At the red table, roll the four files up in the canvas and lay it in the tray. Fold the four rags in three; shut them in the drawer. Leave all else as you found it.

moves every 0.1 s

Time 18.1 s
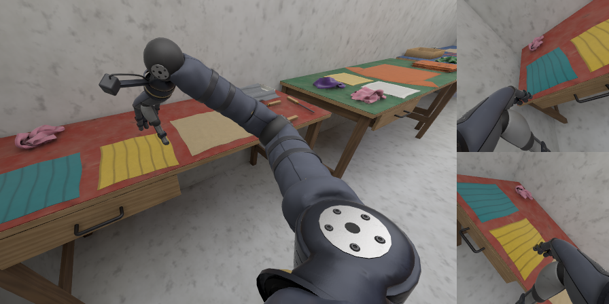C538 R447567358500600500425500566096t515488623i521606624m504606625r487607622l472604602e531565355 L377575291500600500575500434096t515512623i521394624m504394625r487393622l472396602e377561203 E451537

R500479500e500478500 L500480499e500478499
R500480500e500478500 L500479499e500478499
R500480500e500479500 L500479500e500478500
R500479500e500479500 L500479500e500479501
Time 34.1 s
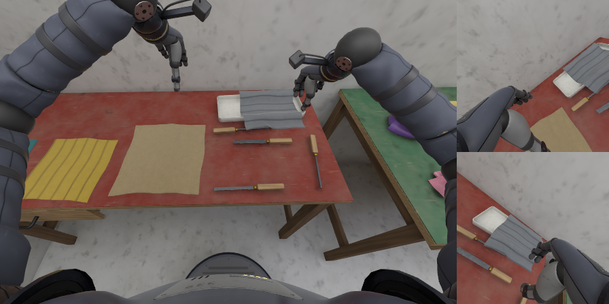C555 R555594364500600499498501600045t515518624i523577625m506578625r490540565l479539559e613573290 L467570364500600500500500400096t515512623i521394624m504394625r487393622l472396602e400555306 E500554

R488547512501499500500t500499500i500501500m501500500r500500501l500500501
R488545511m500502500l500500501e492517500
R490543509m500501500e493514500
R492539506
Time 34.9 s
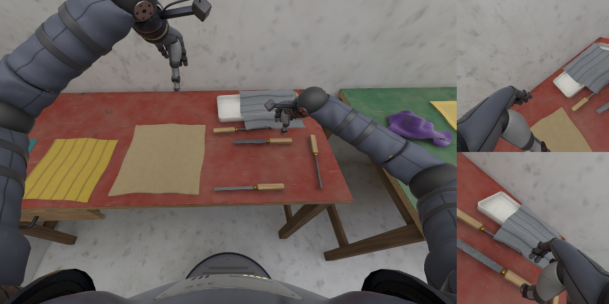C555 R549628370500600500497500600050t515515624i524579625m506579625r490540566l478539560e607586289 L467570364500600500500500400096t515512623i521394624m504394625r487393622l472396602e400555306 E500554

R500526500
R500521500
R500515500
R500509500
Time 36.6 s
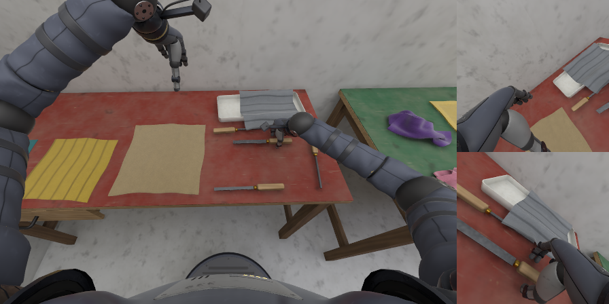C555 R548647370500600500497500600050t515515624i524579625m506579625r490540566l478539560e604595285 L467570364500600500500500400096t515512623i521394624m504394625r487393622l472396602e400555306 E500554

hold
hold
Rt500505500i500496500m500496500
Ri500495500m500495500
Rt500505500i500495500m500495500
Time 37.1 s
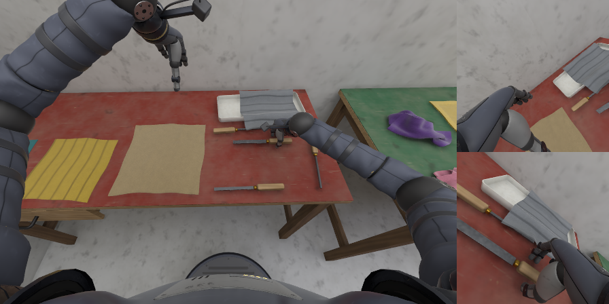C555 R548647370500600500497500600044t515518624i524576625m506576625r490540566l478539560e604595285 L467570364500600500500500400096t515512623i521394624m504394625r487393622l472396602e400555306 E500554

Rt500504500i500495500m500495500
Rt500504500i500495500m500495500
Rt500504500i500495500m500495500
Rt500504500i500495500m500495500
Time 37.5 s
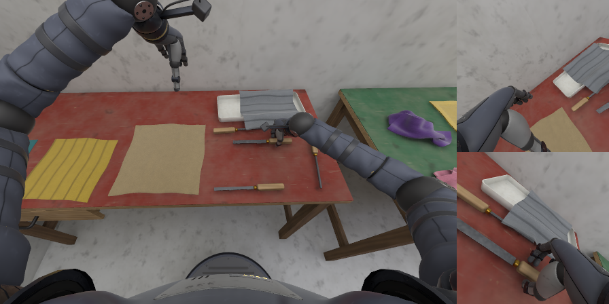C555 R548647370500600500497500600033t515522624i524570625m506570625r490540566l478539560e604595285 L467570364500600500500500400096t515512623i521394624m504394625r487393622l472396602e400555306 E500554

Rt500504500i500495500m500495500
Rt500504500i500495500m500495500
Rt500504500i500495500m500495500
Rt500504500i500495500m500495500
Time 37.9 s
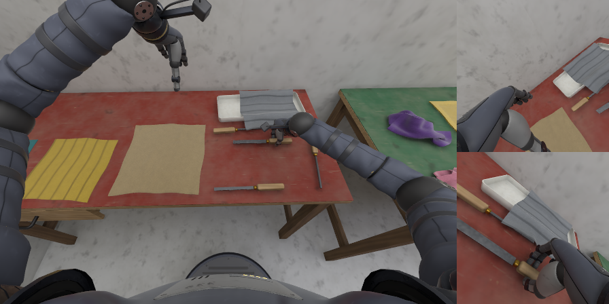C555 R548647370500600500497500600023t515527624i524564625m506564625r490540566l478539560e604595285 L467570364500600500500500400096t515512623i521394624m504394625r487393622l472396602e400555306 E500554

Rt500505500i500495500m500495500
Rt499500500i500497500m501500500
Rt500508498i499497499m500497499r500500499l500500499
Rt501517495i499494498m500494497r500500497l501500497
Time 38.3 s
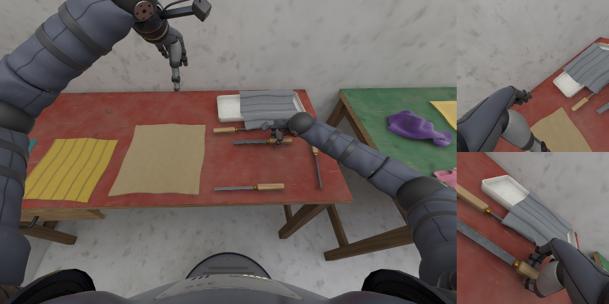C555 R548647370500600500497500600020t515527625i524561626m507562626r490540566l478539559e604595285 L467570364500600500500500400096t515512623i521394624m504394625r487393622l472396602e400555306 E500554

Rt502523492i498491496m499490495
Rr500500497l501501497
Ri498489496m499489495r500500497l501501497
hold
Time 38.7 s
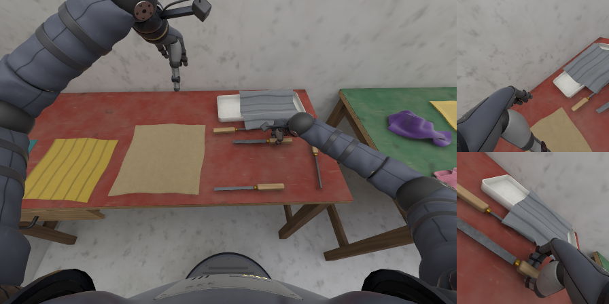C555 R548647370500600500497500600017t515530624i523562625m506562625r490540562l479540556e604595285 L467570364500600500500500400096t515512623i521394624m504394625r487393622l472396602e400555306 E500554

Rr500500497l500500498
hold
Rr500501497l500500498
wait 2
R500497500r500501498l500501499e502496502 L496501497
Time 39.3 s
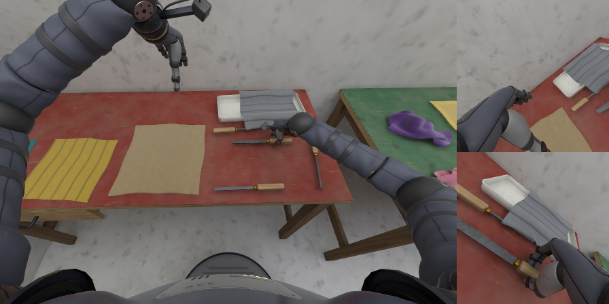C555 R548647370500600500497500600017t515530624i523562625m506562625r490541558l479540553e604595285 L467570364500600500500500400096t515512623i521394624m504394625r487393622l472396602e400555306 E500554

R500493500e502494503 L492501495
R500488500 L486501492
R499484500r499501499l500501499 L481501489500499500500
R497482500 L478501487
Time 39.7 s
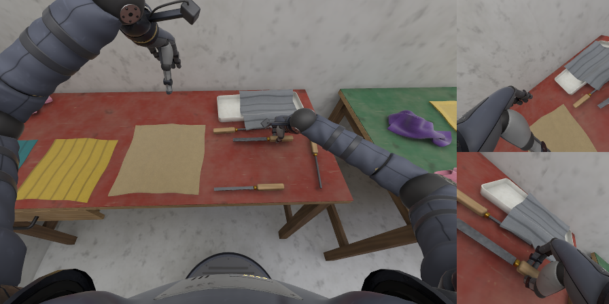C555 R548642370500600500497500600017t515530624i523562625m506562625r490542556l478541552e605592286 L461570360500600500501500400096t515512623i521394624m504394625r487393622l472396602e395556302 E500554

R494482499 L476501486500499500500
R487485499 L474502488
R479489500 L472504490
R468494500 L470504492
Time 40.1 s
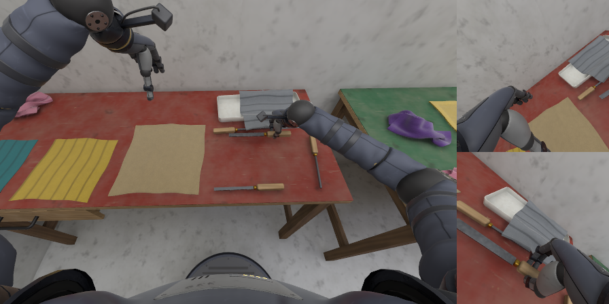C555 R543636370500600500497500600017t515530624i523562625m506562625r490542556l478542551e603591289 L450571355500600501502501400096t515512623i521394624m504394625r487393622l472396602e386557295 E500554

R459498500 L469505494
R453499499e469505518 L468506495
R451500499500501500500e466504519 L466507495
R450501499e463504517 L466507494
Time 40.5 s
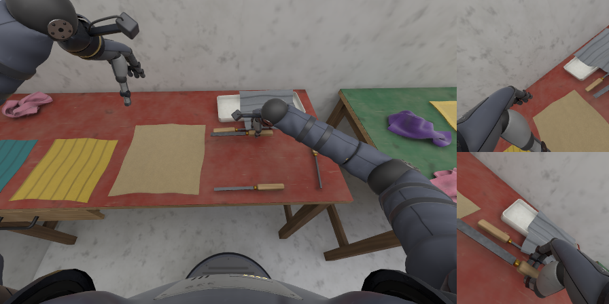C555 R523635369500600500497500600017t515530624i523562625m506562625r490542556l478542551e590594297 L436573353500600500502500400096t515512623i521394624m504394625r487393622l472396602e377558284 E500554

R449500499 L466506494
R449500499 L466506495
R450501499 L466507495
R450500499 L466506495
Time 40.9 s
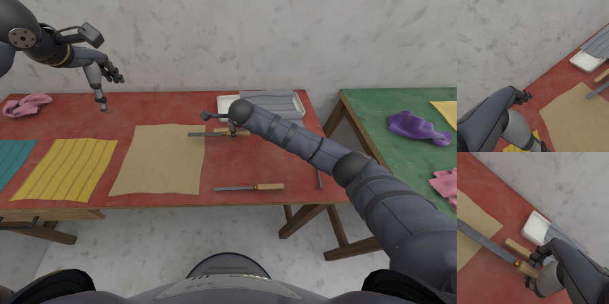C555 R501635369500600500498500600017t515530624i523562625m506562625r490542556l478542551e571595303 L421575351500600500502500400096t515512623i521394624m504394625r487393622l472396602e369558272 E500554

R450500499e456496509 L466506494
R450500499e455494508 L466506494
R449500499e454491506 L466506494
R449500499e456482507 L466507495
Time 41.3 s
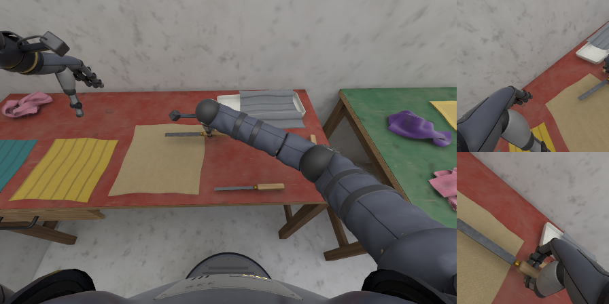C555 R479635369500600499498501600017t515530624i523562625m506562625r490542556l478542551e551593306 L406578348500600500502500400096t515512623i521394624m504394625r487393622l472396602e364556260 E500554

R451500499e457473509 L467507495
R455501499e459472506 L470506495
R460501499e460475501 L473505495
R467502500e464481496 L476505496
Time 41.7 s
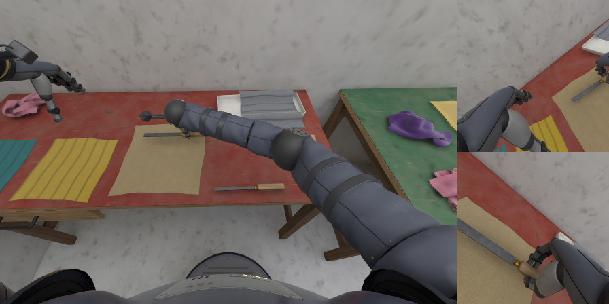C555 R459635368500600500498500600017t515530624i523562625m506562625r490542556l478542551e532581308 L392580346500600500502500400096t515512623i521394624m504394625r487393622l472396602e362554251 E500554

R474505500e469490493 L480505497
R485506500 L483505498
R495504500 L486505498
R500502500 L493503499
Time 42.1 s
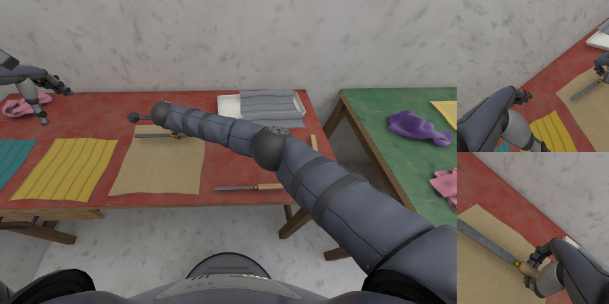C555 R451637369500600500498500600017t515530624i523562625m506562625r490542556l478542551e523578306 L384582345500600500502500400096t515512623i521394624m504394625r487393622l472396602e361552246 E500554

hold
hold
hold
hold
L500500500
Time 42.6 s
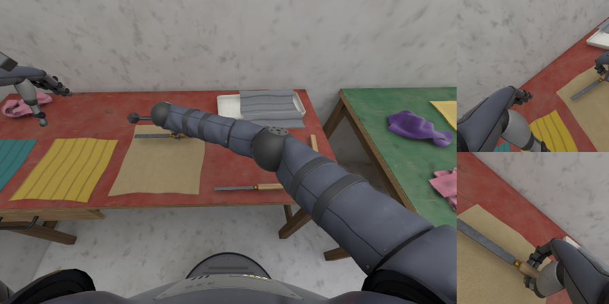C555 R451637368500600500498500600017t515530624i523562625m506562625r490542556l478542551e523579306 L383582345500600500502500400096t515512623i521394624m504394625r487393622l472396602e361552246 E500554

R502500500500501500500 B500500501
R503500501 L499501498500499500500 B500500504
R504500502 L496501496 B500500508
R506500502500501500500 L493501494500498500500 B500500513
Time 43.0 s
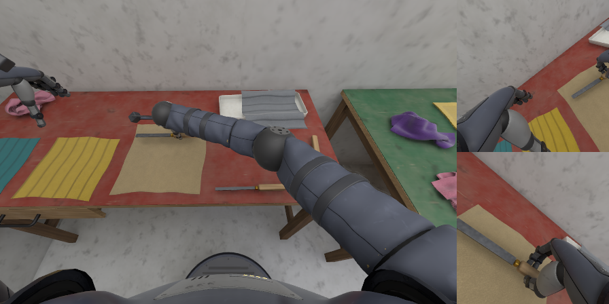C555 R452637369500600500499500600017t515530624i523562625m506562625r490542556l478542551e524579306 L382582344500600500503500400096t515512623i521394624m504394625r487393622l472396602e361552245 E500554

R508500502500502500500 L493500493 B500500516
R511501502500502500500 L494500493500499500500 B500500518
R514501503500502500500 L495501494500499500500 B500500520
R518500505500503500500 L496501496500499500500 B500500521
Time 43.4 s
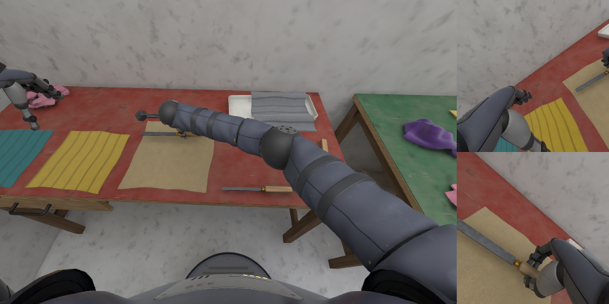C555 R458637370500600500502500600017t515530624i523562625m506562625r490542556l478542551e529580307 L379582342500600500505500400096t515512623i521394624m504394625r487393622l472396602e361550243 E500554

R519500505500504500500 L498501497 B500500520
R520501505500504500500 B500500519
R520501504500504500500 L501501501 B500500518
R518500504500503500500 L503500502 B500500515
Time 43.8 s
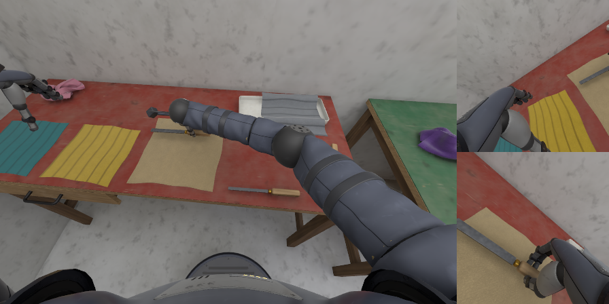C555 R466637373500600500508500600017t515530624i523562625m506562625r490542556l478542551e536581309 L379582341500600500505500400096t515512623i521394624m504394625r487393622l472396602e361550242 E500554

R517500504500503500500 L505500504 B500500511
R516501503500503500500e513498503 L506500505500501500500 B500500507
R513501502500502500500 L507501506500502500500 B500500504
R510500502500502500500 L507501507500502500500
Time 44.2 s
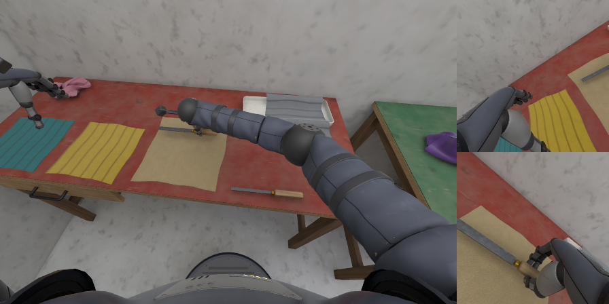C555 R472637374500600500512500599017t515530624i523562625m506562625r490542556l478542551e541581311 L382582344500600500503500400096t515512623i521394624m504394625r487393622l472396602e361551244 E500554

R507500501 L506501506
R506501501500501500500 L505501504500501500500
R503501500
L501500500
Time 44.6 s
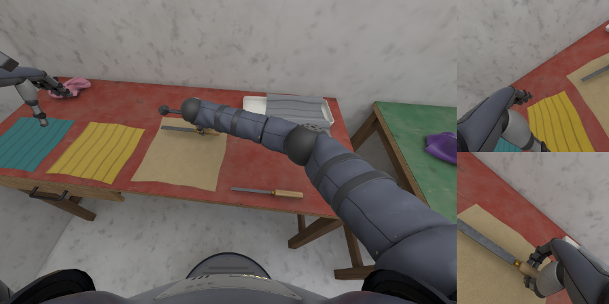C555 R474637374500600500513500599017t515530624i523562625m506562625r490542556l478542551e543581311 L383582345500600500502500400096t515512623i521394624m504394625r487393622l472396602e361552246 E500554

hold
R500500500
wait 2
R499504500
R498507500
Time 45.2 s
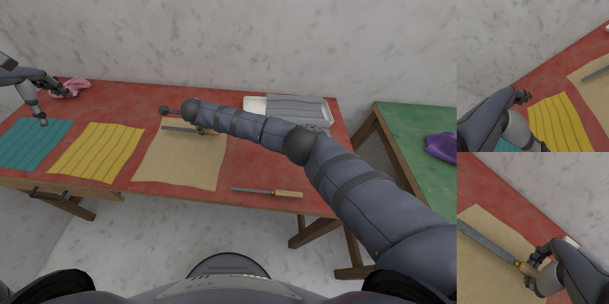C555 R474638374500600500513500599017t515530624i523562625m506562625r490542556l478542551e542581311 L383582345500600500502500400096t515512623i521394624m504394625r487393622l472396602e361552246 E500554

R496511499
R496513500
R497514500
R498514500
